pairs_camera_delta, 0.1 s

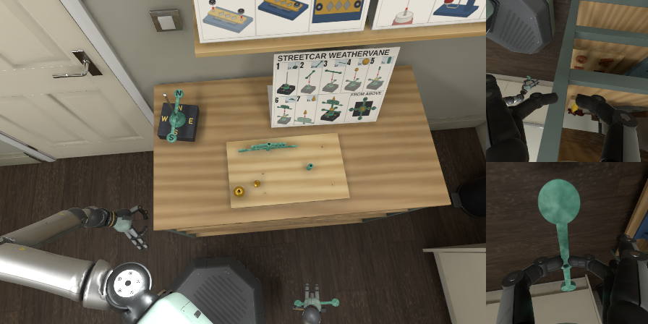R 345 685 1445, 27 19 94, -6 -98 21, 5, tips 0 -14 129, 23 82 144, 0 9 130, -23 78 145. L -405 257 1257, 66 24 71, -6 -93 36, 24, tips 0 22 129, 23 -103 129, 0 -20 131, -23 -103 129. Base. Camera 1960, -1 -29 -96

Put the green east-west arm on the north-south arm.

R: position x=+0 y=-6 z=-20 grip=-5 thumb thumb_x=+0 thumb_y=+13 thumb_z=-9 index index_x=+0 index_y=+0 index_z=+0 middle middle_x=+0 middle_y=-19 middle_z=-13 ring ring_x=+0 ring_y=+0 ring_z=+0 | L: position x=+1 y=-6 z=-19 thumb thumb_x=+0 thumb_y=+0 thumb_z=+0 index index_x=+0 index_y=+0 index_z=+0 middle middle_x=+0 middle_y=+0 middle_z=+0 ring ring_x=+0 ring_y=+0 ring_z=+0 | base forward=+0 left=+0 turn_left=+0.0
